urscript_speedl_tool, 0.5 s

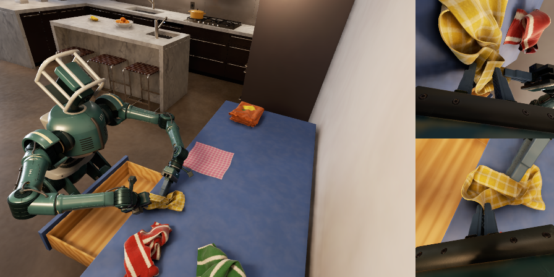R -190 873 706, 21 82 54, 91 -37 20, 2. L -123 888 789, -30 58 -75, -21 -81 -54, 31. Base. Camera 1761, 6 57 82, 100 -10 0

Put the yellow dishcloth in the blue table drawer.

speedl(in_tool([0.000, 0.000, 0.000, 0.00, 0.00, 0.00]), a=5) # right
rq_move(250) # right
speedl(in_tool([0.001, 0.018, 0.026, 0.00, 0.00, 0.00]), a=5) # left
rq_move(182) # left
set_base([0.000, 0.000, 0.000])
